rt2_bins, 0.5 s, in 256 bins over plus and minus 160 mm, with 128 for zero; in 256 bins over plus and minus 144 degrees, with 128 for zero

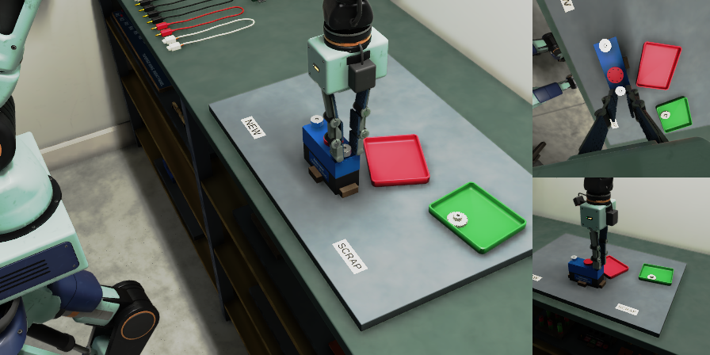R 514 -150 113, 0 0 -100, 100 -7 0, 20. Base. Camera 78 -808 761, 31 68 -67, 88 -47 -7

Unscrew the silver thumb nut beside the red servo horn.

0 132 130 128 128 128 168 228 128 128 128
